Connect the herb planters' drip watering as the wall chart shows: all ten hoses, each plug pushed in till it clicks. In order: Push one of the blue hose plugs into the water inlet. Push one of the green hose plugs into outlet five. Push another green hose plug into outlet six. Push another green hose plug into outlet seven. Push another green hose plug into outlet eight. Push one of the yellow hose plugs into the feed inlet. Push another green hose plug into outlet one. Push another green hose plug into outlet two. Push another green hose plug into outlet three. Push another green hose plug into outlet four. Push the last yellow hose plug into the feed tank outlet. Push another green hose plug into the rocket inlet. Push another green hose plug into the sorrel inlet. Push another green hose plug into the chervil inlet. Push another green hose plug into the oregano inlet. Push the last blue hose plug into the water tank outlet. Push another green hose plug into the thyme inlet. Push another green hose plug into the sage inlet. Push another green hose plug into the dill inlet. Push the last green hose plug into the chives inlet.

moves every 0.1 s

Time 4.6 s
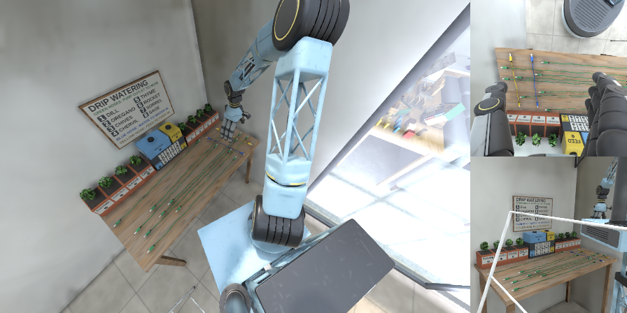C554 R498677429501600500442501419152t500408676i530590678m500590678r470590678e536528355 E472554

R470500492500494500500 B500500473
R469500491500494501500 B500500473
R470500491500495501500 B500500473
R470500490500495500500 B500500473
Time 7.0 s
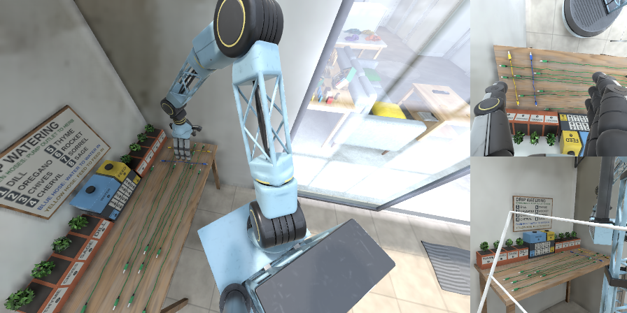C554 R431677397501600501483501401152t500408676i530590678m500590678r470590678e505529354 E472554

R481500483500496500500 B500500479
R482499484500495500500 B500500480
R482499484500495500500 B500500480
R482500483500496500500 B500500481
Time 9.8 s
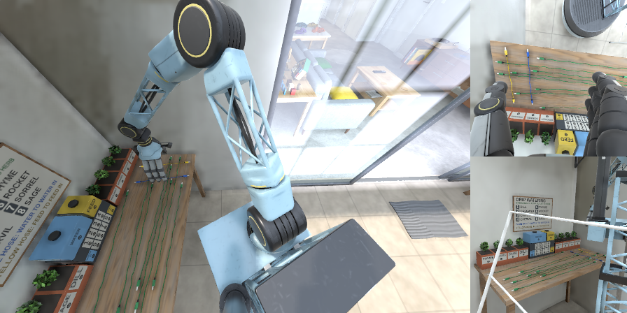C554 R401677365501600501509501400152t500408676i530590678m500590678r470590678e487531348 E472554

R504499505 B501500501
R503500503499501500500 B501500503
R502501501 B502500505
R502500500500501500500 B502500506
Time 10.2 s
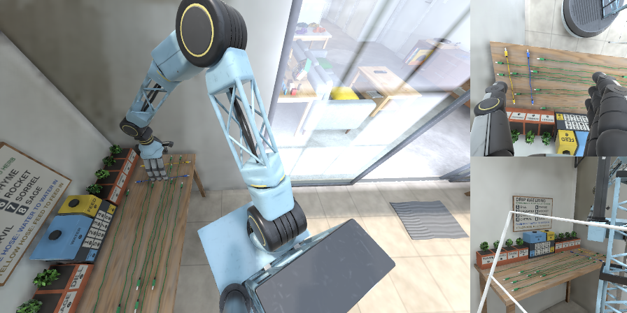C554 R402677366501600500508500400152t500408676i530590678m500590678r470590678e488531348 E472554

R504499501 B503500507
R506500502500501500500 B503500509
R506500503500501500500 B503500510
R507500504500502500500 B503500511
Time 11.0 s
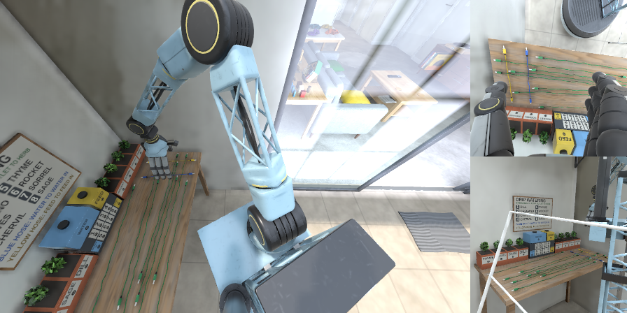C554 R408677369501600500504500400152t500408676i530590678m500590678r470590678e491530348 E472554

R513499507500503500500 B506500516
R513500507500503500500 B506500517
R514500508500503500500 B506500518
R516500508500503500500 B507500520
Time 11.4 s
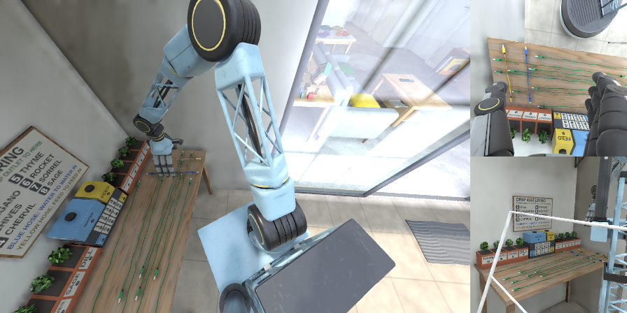C554 R413677372500600500500500400152t500408676i530590678m500590678r470590678e495528348 E472554

R517500509500503500500 B508500520
R518500509500504500500 B508500521
R519500510500504500500 B508500522
R520500509500504500500 B508500523
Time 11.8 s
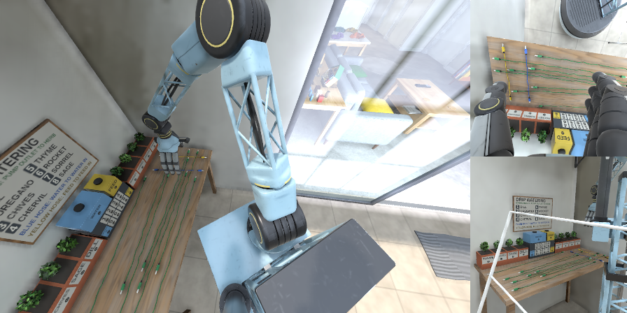C554 R421677376500600500495500400152t500408676i530590678m500590678r470590678e499526347 E472554

R520500510500504500500 B508500523
R521500510500504500500 B508500523
R522500510500505499500 B509500524
R523500510500505499500 B509500525
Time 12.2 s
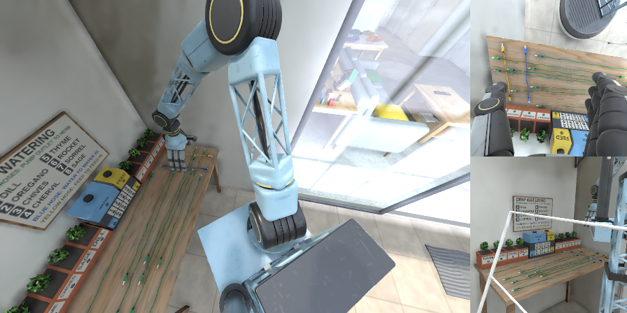C554 R429677380500600500488500401152t500408676i530590678m500590678r470590678e503525347 E472554

R523500510500505500500 B509500526
R524500509500505500500 B509500526
R525499509500505500500 B510500526
R525500510500505500500 B510500526
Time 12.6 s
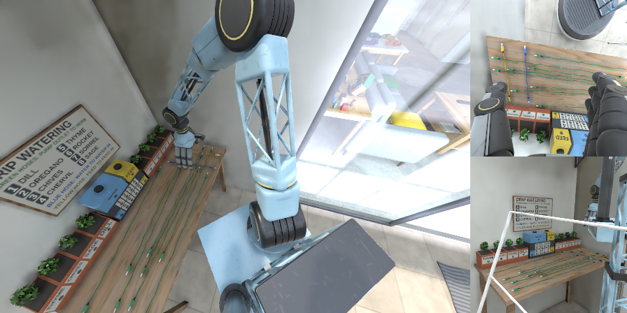C554 R439677383500600500481500402152t500408676i530590678m500590678r470590678e509523346 E472554

R525500510500505500500 B510500526
R526500508500505499500 B509500527
R527500507500505499500 B509500527
R526500507500505500500 B510500527
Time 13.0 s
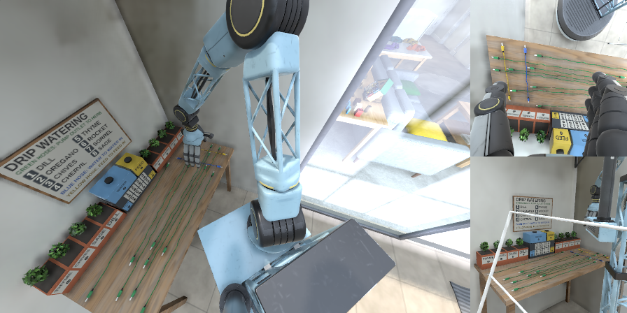C554 R450677387501600500474500403152t500408676i530590678m500590678r470590678e514521344 E472554

R527500508500505500500 B510500526
R528500508500505500500 B510500527
R527500506500505500500 B509500526
R527500505500505500500 B509500526
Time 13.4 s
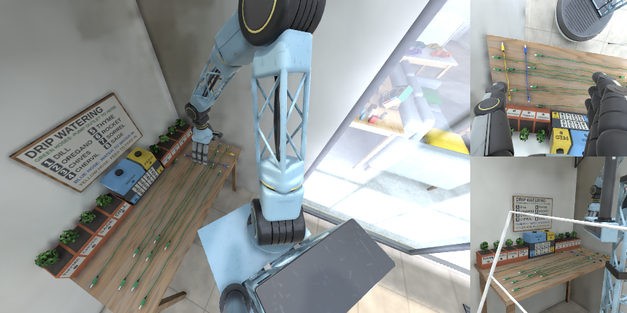C554 R461677390500600500467500405152t500408676i530590678m500590678r470590678e519519342 E472554

R527500505500505499500 B509500526
R527499505500506499500 B510500526
R526500505500506500500 B509500525
R526500504500505500500 B509500524
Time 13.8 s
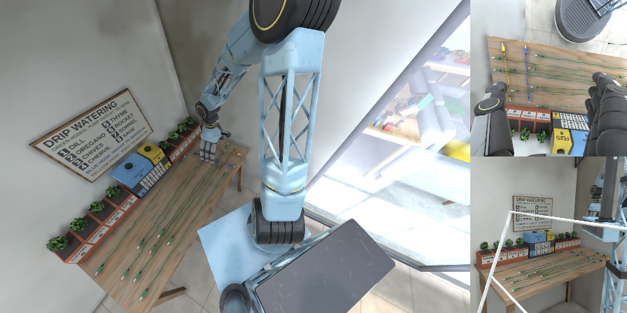C554 R472677392500600500460500408152t500408676i530590678m500590678r470590678e524518340 E472554

R527500503500505500500 B509500524
R526500503500505500500 B509500523
R525500503500505500500 B508500523
R524500502500504499500 B508500522
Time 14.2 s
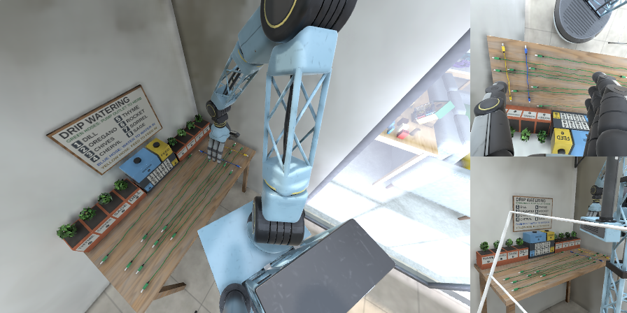C554 R483677393500600500453500411152t500408676i530590678m500590678r470590678e529516337 E472554

R523500501500504499500 B508500521
R522500502500504500500 B507500520
R522500502500504500500 B507500520
R522499500500504500500 B507500519
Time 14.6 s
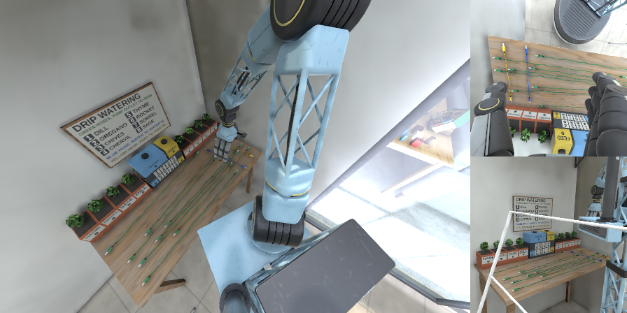C554 R492677393500600500448500414152t500408676i530590678m500590678r470590678e532515335 E472554

R521500500500504500500 B506500517
R520500500500504500500 B506500516
R519500500500504500500 B506500516
R517500500500504499500 B505500515
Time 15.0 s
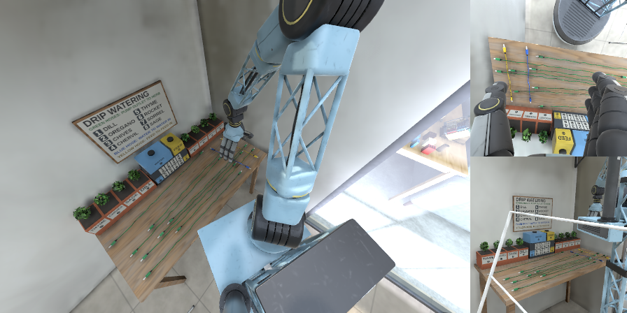C554 R500677394500600500444500417152t500408676i530590678m500590678r470590678e535514333 E472554

R515500500500503499500 B505500513
R515500499500503500500 B505500512
R515500499 B504500511
R513500500500502500500 B503500510
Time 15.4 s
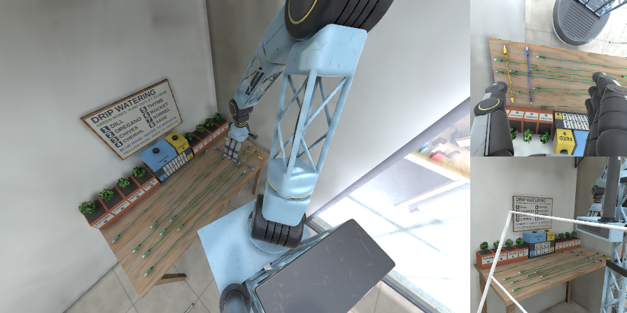C554 R507677393500600500440500420152t500408676i530590678m500590678r470590678e537514332 E472554

R511499500500502500500 B503500508
R510500500500503500500 B503500507
R509500500 B502500506
R508500500 B502500505
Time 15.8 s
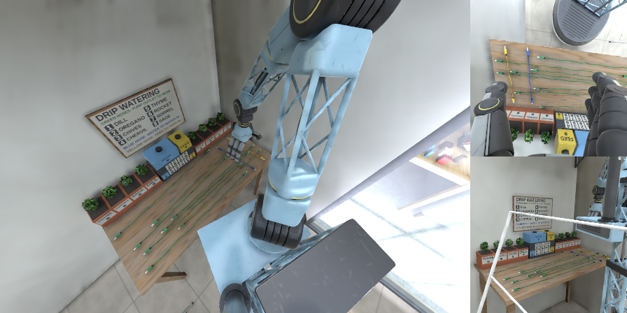C554 R511677393500600500438500422152t500408676i530590678m500590678r470590678e538514331 E472554

R506499499500501499500 B501500504
R505500500
R504500501500501500500
R504500500
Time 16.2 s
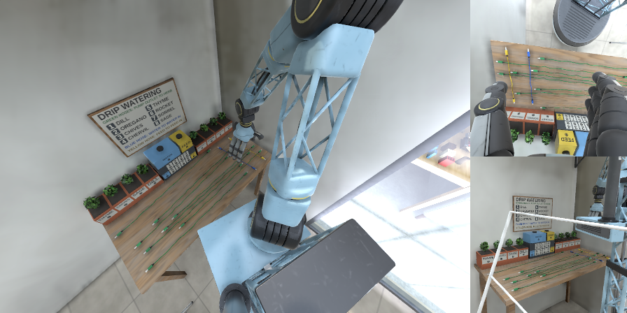C554 R513677393501600500437501422152t500408676i530590678m500590678r470590678e539514330 E472554

R503500501500501500500
hold
hold
hold
E501500
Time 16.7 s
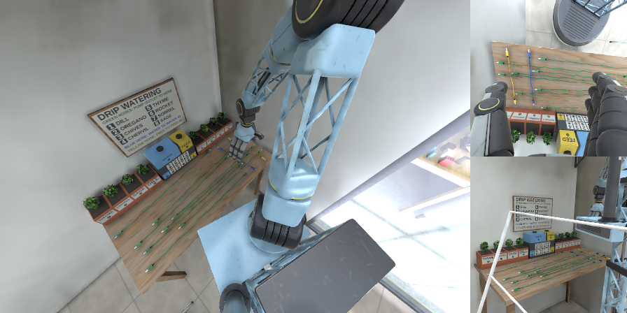C554 R514677393501600500436501423152t500408676i530590678m500590678r470590678e539514330 E472554

E516500
E544500
E575500
E594500
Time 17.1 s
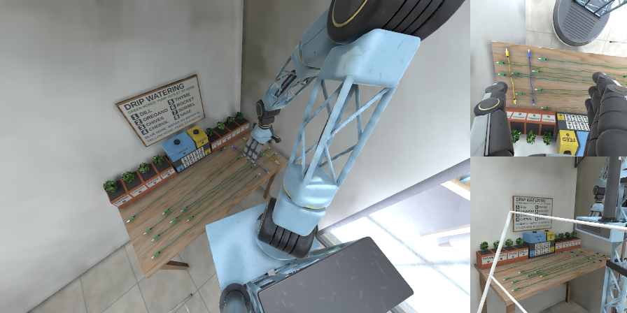C554 R543677388501600500423501436152t500408676i530590678m500590678r470590678e556514321 E482554

E590500
E565500
hold
hold
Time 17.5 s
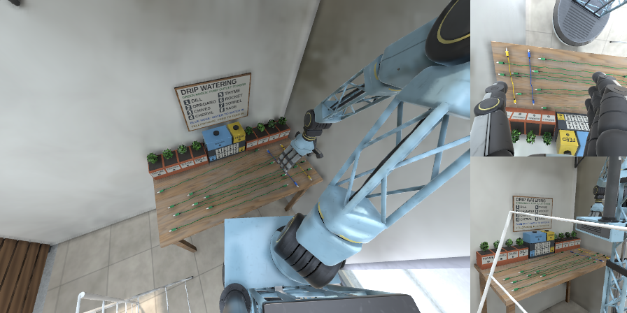C554 R584677370501600500409501459152t500408676i530590678m500590678r470590678e579514302 E498554

hold
hold
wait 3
Ri500504498r500504498
Ri500515493r500515493
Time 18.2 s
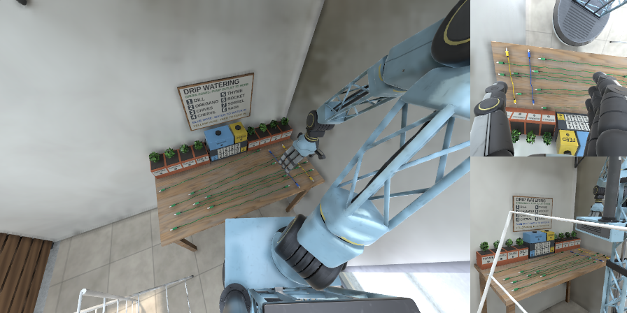C554 R585677369501600500409501460152t500408676i530592677m500590678r470592677e580514302 E498554

Ri500524487r500524487
Ri500528483r500528483
Ri500521485r500521485
hold
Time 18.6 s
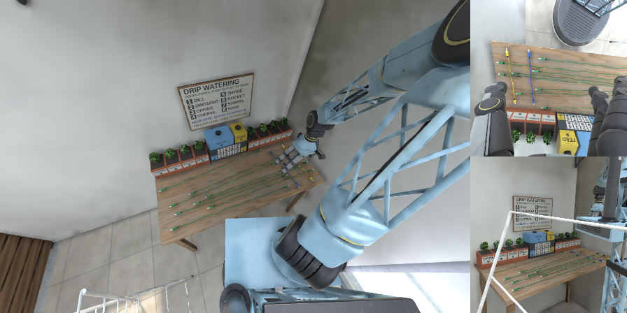C554 R585677369501600500409501460152t500407676i530622660m500590678r470622660e580514302 E498554

hold
hold
R497499521501500501500t500501500m500499500
R495497544502499502500t500504500m500496500
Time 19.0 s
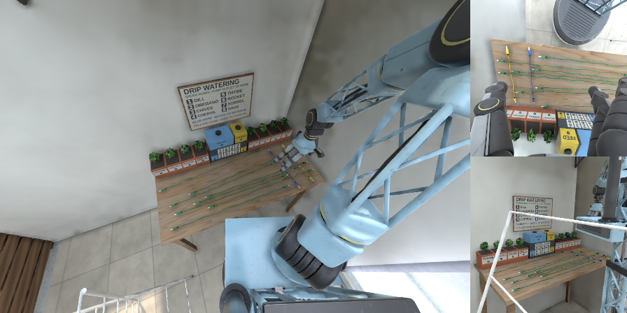C554 R584676375500600501409500460152t500408676i530624657m500589678r470624657e580514304 E498554

R493497563503498503500t500508500m500492500
R492497568503498504500t500510500m500490500
R491496570504498504500t500511500m500490500
R491496571505498504500t500509499m500490499
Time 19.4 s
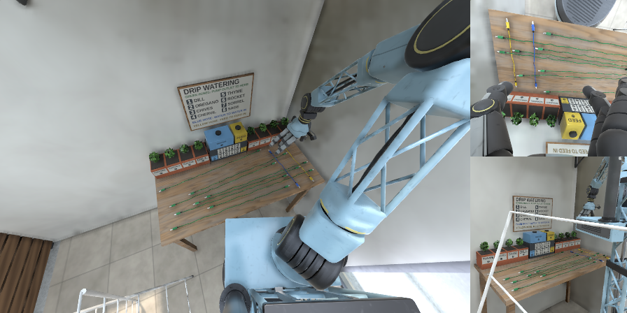C554 R581675402495600504410497457134t500420677i530624657m500577679r470624657e587522316 E498554

R491496572506498505500t500507499m500490499
R491496571505498505500t500506499m500490499
R492496571505498505500t500506500m500490500
R491496570505498504500t500507500m500489500
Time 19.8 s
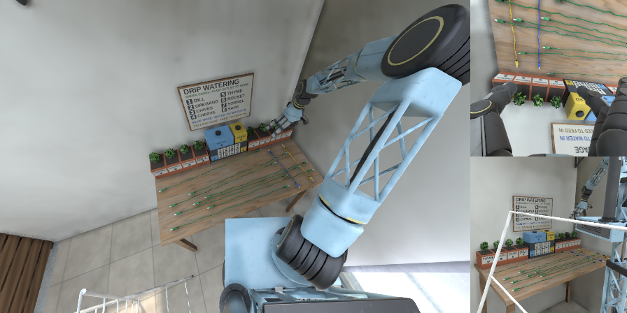C554 R578674432488599510411493454114t500427676i530624657m500564678r470624657e593534331 E498554

R492497562505498503500t500508500m500488500
R494497551504499502500t500509500m500488500
R496498530t500509500m500489500
Rt500509500m500489497
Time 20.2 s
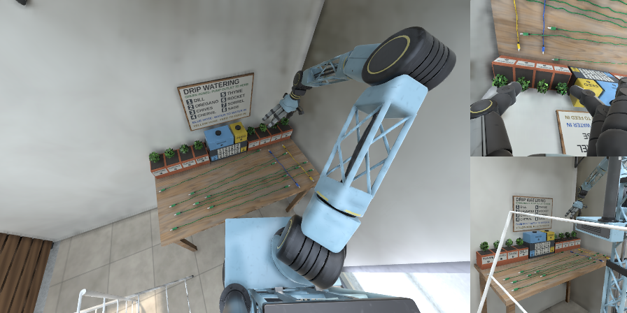C554 R575673449485598512412493453091t500436676i530624657m500550678r470624657e595544341 E498554

Rt500509500m500488491
Rt500509500m500488487
Rt500509500m500490486
Rt500509499m500491491
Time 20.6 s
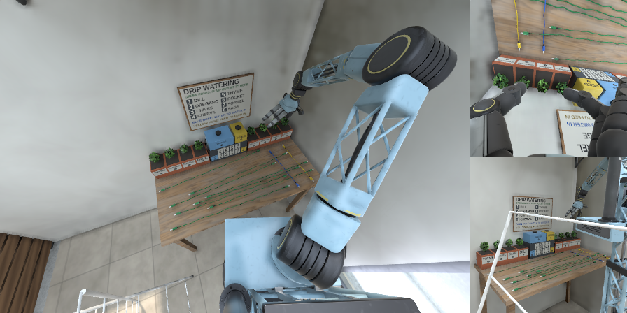C554 R575673449485598513412493453065t500446676i530624657m500535663r470624657e594544341 E498554

Rt500510495m500490495
Rt500511490m500490499
Rt500511485m500490499
Rt500511486m500495500
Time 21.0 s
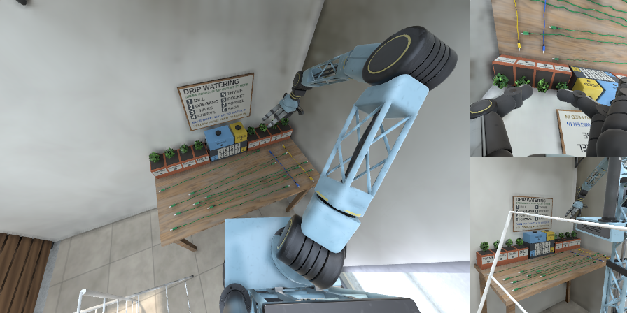C554 R575673449485598514412493453039t500461664i530624657m500523660r470624657e594544341 E498554

Rt500510491m500495500
Rt500508496m500496500
Rt500506499
Rt500505501
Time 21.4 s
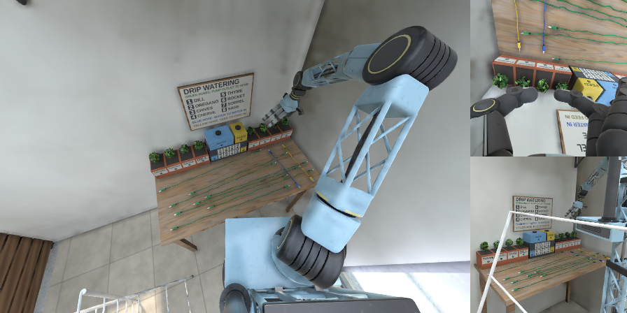C554 R575673449485598514412493453026t500470657i530624657m500519660r470624657e594544341 E498554

Rt500506501
Rt500506500
Rt500505500
Rt500505500
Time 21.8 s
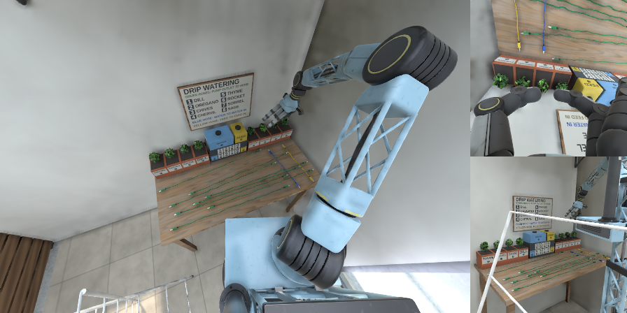C554 R575673449485598514412493453020t500476658i530624657m500519660r470624657e594544341 E498554

R500500500t500501499m500497499
R500502500t500505497i500496503m500490495r500496503
R500506500t500502500i500501499m500500501r500501499e500507500
R500512500t500504499i500499501m500497499r500499501e500513500
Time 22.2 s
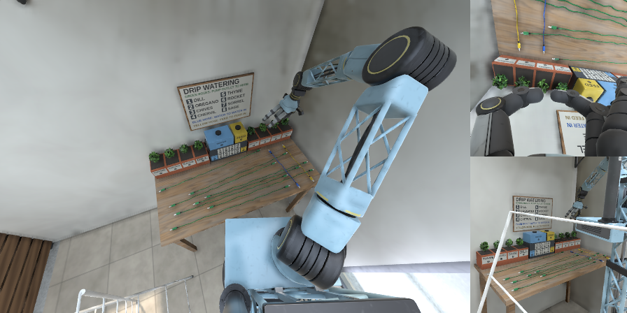C554 R575673449485598513412493453012t500479657i530623658m500514659r470623658e595543342 E498554

R500517500t500500501i500503498m500505502r500503498e500518500
R500520500e500520500
R500524500e501523501
R500527500m500502501e501524502
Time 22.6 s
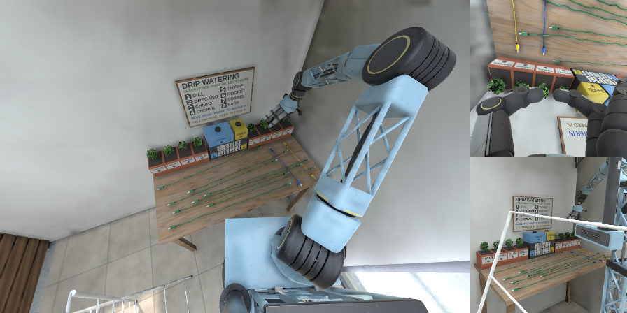C554 R575674449485598514412493453015t500479658i530624658m500518659r470624658e595543342 E498554

R500526500e501523502
R500521500e500521500
R500519500e500520499
R500520500e500521500
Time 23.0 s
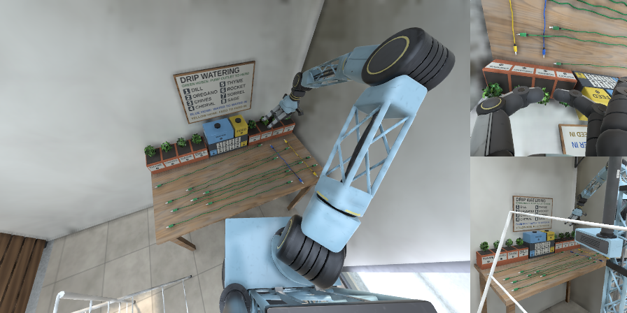C554 R575674449485598514412493453016t500479658i530623658m500518660r470623658e595543342 E498554

R500521500e500521500
R500522500e500521500
R500521499e500521500
R500520499e500521500
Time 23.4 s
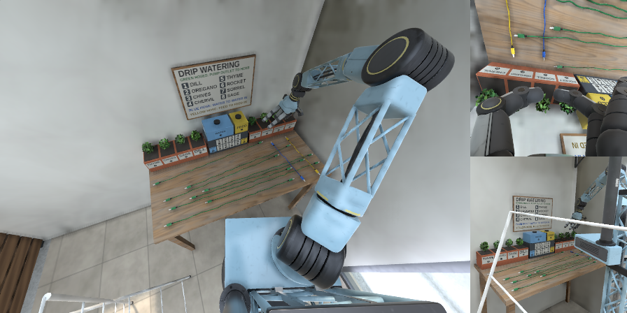C554 R575675449485598513412493453016t500479658i530623658m500518660r470623658e595544342 E498554

R500519500e499521499
R500523500e500523500
R500523500e500523500
R500523500e500523500
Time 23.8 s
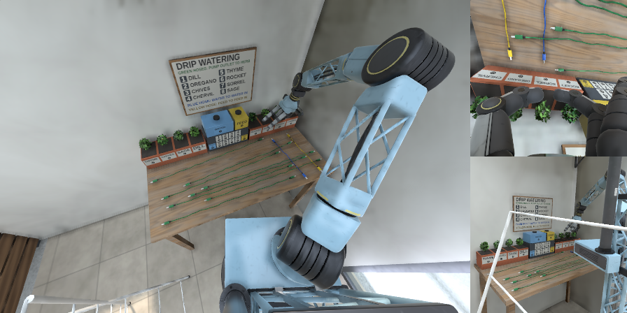C554 R575674449485598514412493453016t500479658i530623658m500518660r470623658e595543342 E498554

R500522500e500522500
R500521500e500522500
R500522500e500522500
R500522500e500522500
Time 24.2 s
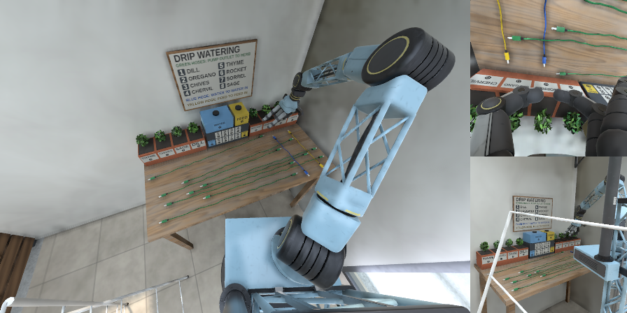C554 R575674449485598513412493453016t500479658i530623658m500518660r470623658e595543342 E498554

R500521500e500521500
R500520500e500521500
R500522499e500522500
R500522500e500522500
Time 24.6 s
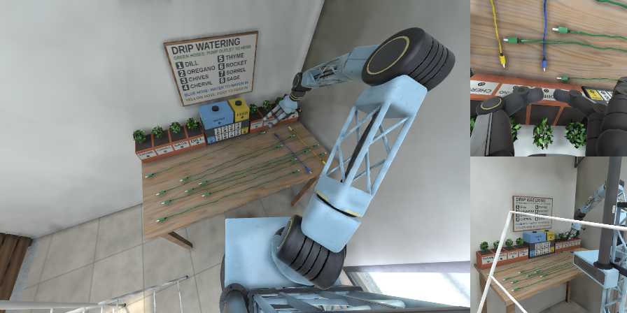C554 R575675449485598513412493453016t500479658i530623658m500518660r470623658e595543342 E498554

R500521500e500522500
R500519500e499521499
R500516499e499520498
R500511500e499514498
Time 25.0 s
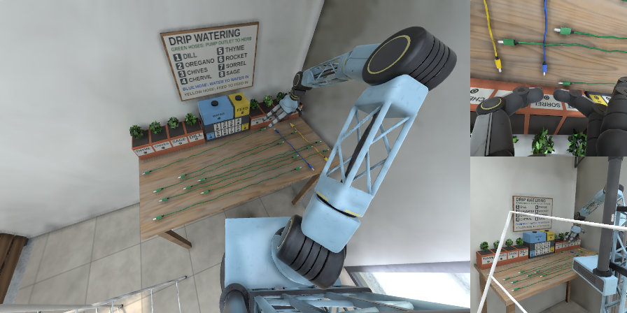C554 R575673449485598513412493453016t500479658i530623658m500518660r470623658e595543342 E498554

R500506500e500507499
Re500502501
hold
hold
hold
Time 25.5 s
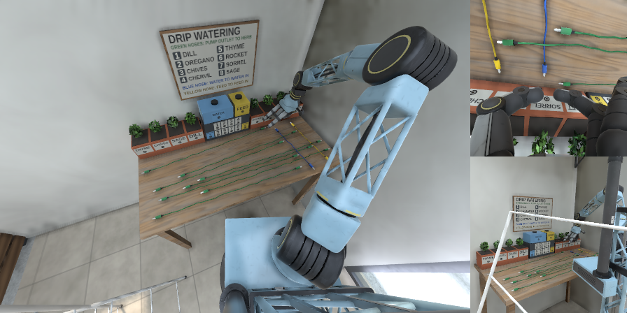C554 R575673449485598514412493453016t500479658i530623658m500518660r470623658e595544342 E498554

R500520502500500501500
R500540505
R501550506
R500541505
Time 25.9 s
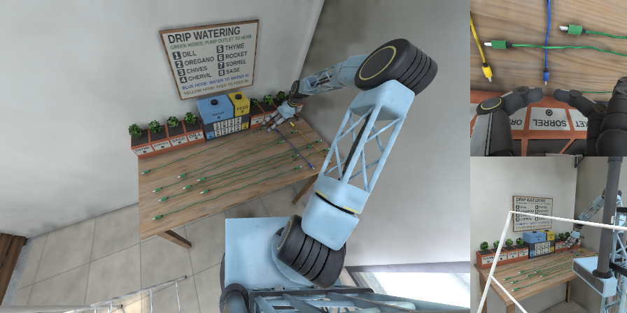C554 R576688451484598513412492452016t500479658i530623658m500518660r470623658e597551347 E498554

R500523502
R500509500
hold
hold
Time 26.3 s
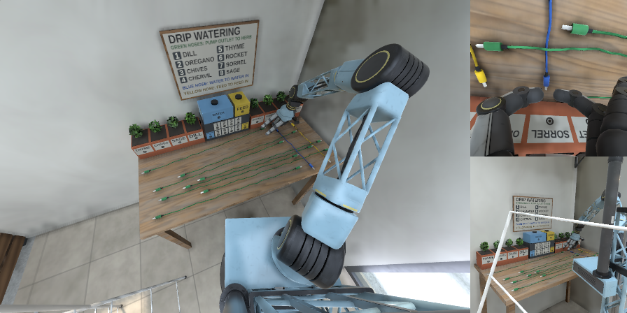C554 R575691451484598513412493453016t500479658i530623658m500518660r470623658e597554350 E498554

R502509496
R504519492
R504526491
R502526495
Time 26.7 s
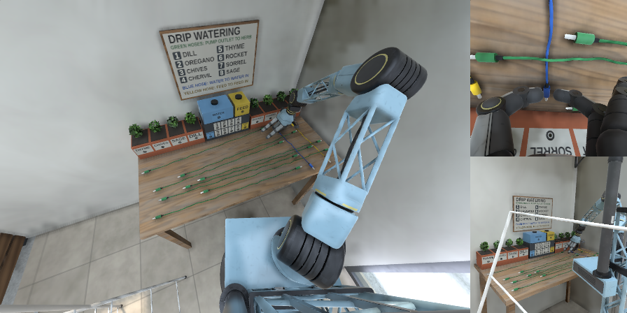C554 R577699449484598513412493453016t500479658i530623658m500518660r470623658e598556351 E498554

R500522497
R500515499
R500507500
hold
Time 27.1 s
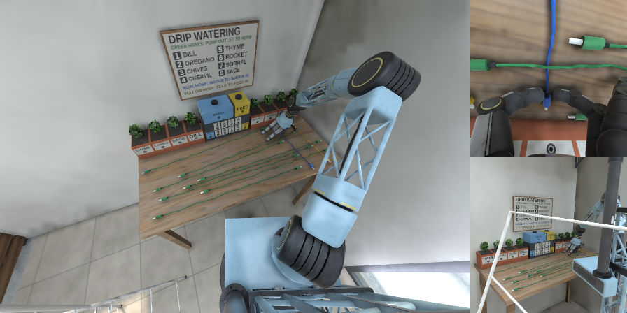C554 R577704449485598514412493452015t500480656i530623658m500518660r470623658e599559353 E498554

Rt500499502
Rt500502502m500497500
Rt500503502m500495500
Rt500503502
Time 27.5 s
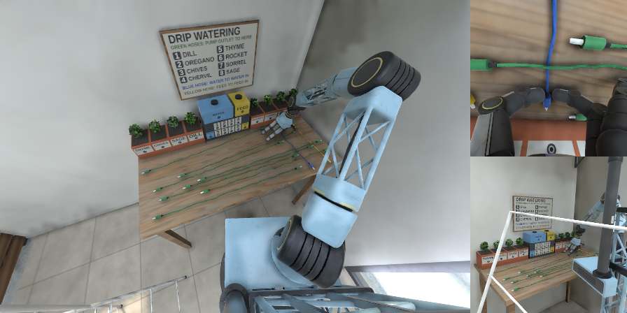C554 R577704449485598514412493452010t500482656i530623658m500515660r470623658e599559353 E498554

Rt500503502m500495500
Rm500495500
Rt500502501m500495500
Rt500499501i500501499m500498499r500501499
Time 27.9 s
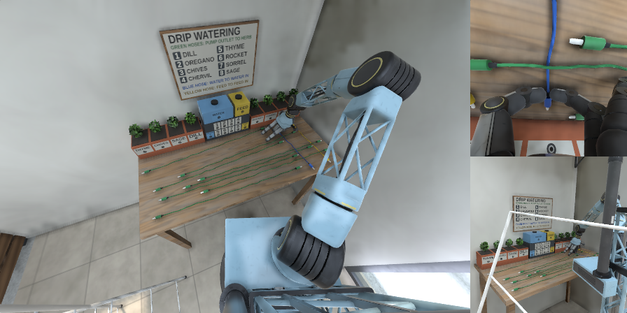C554 R577704449485598514412493452005t500484657i530623658m500512660r470623658e599559353 E498554

Rt500503498i500498501m500493495r500498501
R499504499t500506496i500494505m500488492r500494505
Rt500507496i500492507m500487492r500492507
Rt500508497i500493505m500488494r500493505
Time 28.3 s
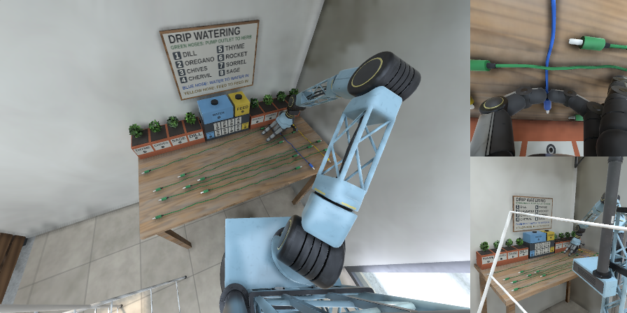C554 R577704449485598513412493452001t500484656i530617664m500508657r470615666e599559353 E498554

Ri500493505r500494504
Ri500492506r500495503
Rt500508497i500492506m500488494r500493504
Rr500493504
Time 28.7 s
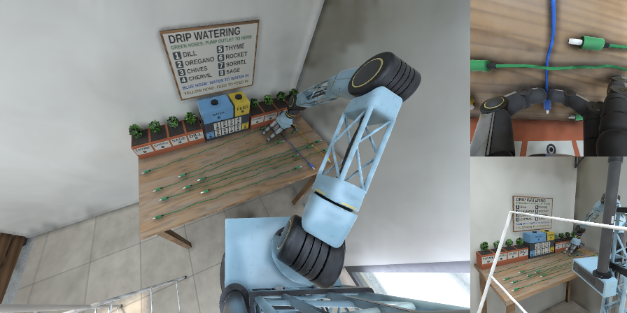C554 R577704449484598513412492453000t500485656i530615665m500508658r470607670e599560353 E498554

Rr500492504
R497494499t500509496r500493504
R494478498r500494503
R490457498r500494503
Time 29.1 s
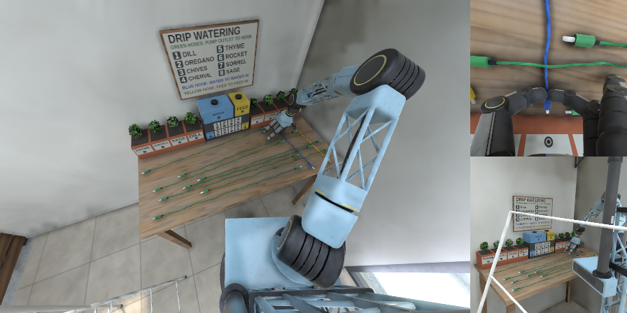C554 R575698448484598513412492453000t500485657i530609670m500508658r470599675e599557351 E498554

R486440496t500506497i500498501m500491496
R485434496t500503499m500495499r500498501
R485432496i500504497m500497499r500505497
R484432496499501500500i500504497m500496499r500510494
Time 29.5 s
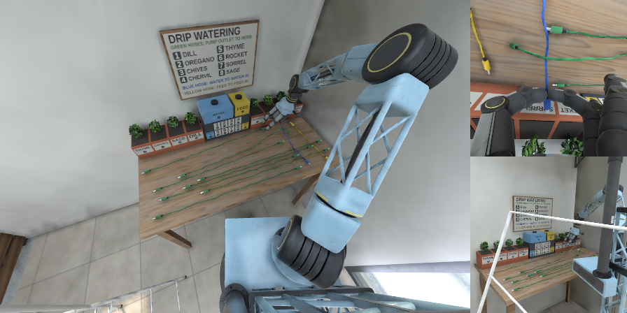C554 R569671446485598514412493453000t500485658i530609669m500509660r470598675e593543341 E498554

R483432496499502500500i500504497m500496498r500512493
R480433495i500503498r500511494
R477435493500502500500t500503499i500501499m500495498r500508496
R470438491t500504498m500495497r500504498
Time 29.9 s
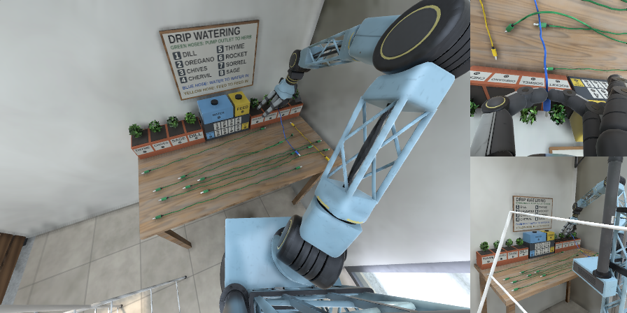C554 R561645444486598515411494456000t500486657i530612667m500508660r470612667e585530330 E498554

R463443488499502500500m500494496r500499500
R456449486499502501500t500505498i500498501m500493496r500499500
R450456484499503501500i500497502m500492496r500498501
R444465481t500506497i500496502m500491495r500497502
